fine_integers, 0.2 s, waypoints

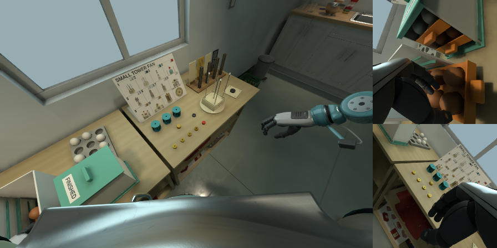R 340 -353 253, 3 2 -100, 51 86 3, 25, tips 15 27 125, 21 67 125, 5 67 125. L 47 497 118, 3 32 -95, -100 7 -1, 44, tips 15 -17 125, 21 -76 125, 4 -76 125. Base. Head -3 55. Camera 110 -4 675, 57 -3 -82, -5 -100 0
34042,-35293,25293,8183,30121,440,2531,1469,2663,12467,2085,6661,12526,455,6726,12491,4731,49722,11768,-19680,21010,3076,4437,1530,-1673,12467,2104,-7619,12549,423,-7600,12509,0,0,0,-545,9578

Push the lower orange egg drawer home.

34044,-35304,25283,8184,30121,441,2552,1480,2637,12391,2082,6667,12524,458,6733,12488,2955,47875,11465,-19246,21905,1799,4399,1533,-1615,12469,2101,-7633,12549,427,-7607,12505,-3,5,0,-544,9578
